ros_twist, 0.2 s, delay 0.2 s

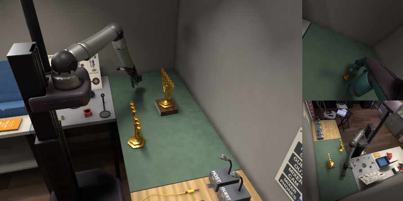R 463 489 76, 0 0 -100, 55 84 -1, 36, tips 15 21 124, 24 72 125, 6 73 125, -10 40 66, -21 39 60. Base. Camera 205 -1037 1024, 20 79 -58, 97 -24 0

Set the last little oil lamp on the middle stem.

twist: {linear: {x: 0.000, y: 0.000, z: -0.003}, angular: {x: -0.02, y: -0.03, z: 0.03}}
gripper: {position: 0.036}
thumb: {thumb_x: 0.000, thumb_y: 0.000, thumb_z: 0.000}
index: {index_x: 0.000, index_y: 0.000, index_z: 0.000}
middle: {middle_x: 0.000, middle_y: 0.000, middle_z: 0.000}
ring: {ring_x: 0.000, ring_y: 0.000, ring_z: 0.000}
little: {little_x: 0.000, little_y: 0.000, little_z: 0.000}
cmd_vel: {linear: {x: 0.000, y: 0.000}, angular: {z: 0.00}}
